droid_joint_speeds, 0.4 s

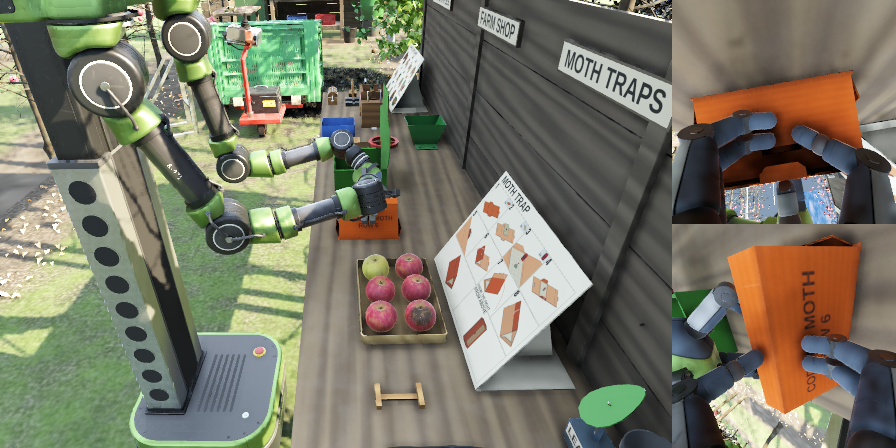R joints -17 18 81 72 -75 104, 558 112 76, 1 57 -82, -2 -82 -57, 37, tips 0 -29 130, 12 25 130, -12 25 130. L joints 10 4 98 48 -63 164, 565 144 45, 6 -60 -80, 97 -16 19, 15, tips 0 16 130, 12 -16 131, -12 -15 130. Torso joints 626. Base. Camera 509 -1011 732, -4 85 -53, 100 2 -3

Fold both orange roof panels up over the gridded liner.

[-0.13, 0.13, -0.02, -0.46, -0.11, 0.24, 0.76, 0.000, 0.005, -0.003, 0.000, -0.001, 0.000, 0.000, -0.001, 0.000, 0.00, 0.00, 0.00, 0.00, 0.00, 0.00, 0.88, 0.000, 0.000, 0.000, 0.000, 0.000, 0.000, 0.000, 0.000, 0.000, 0.000, 0.000, 0.000, 0.000]
